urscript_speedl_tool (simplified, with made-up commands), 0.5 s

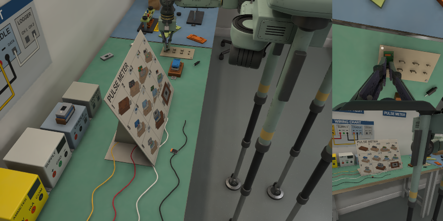R 11 755 1307, 0 100 0, 100 0 -5, 5. Base. Camera 1550, 1 68 73, 100 -1 0

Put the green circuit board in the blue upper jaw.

speedl(in_tool([-0.075, 0.020, -0.123, 0.00, 0.00, 0.09]), a=5)
rq_move(249)
set_base([0.000, 0.000, 0.000])
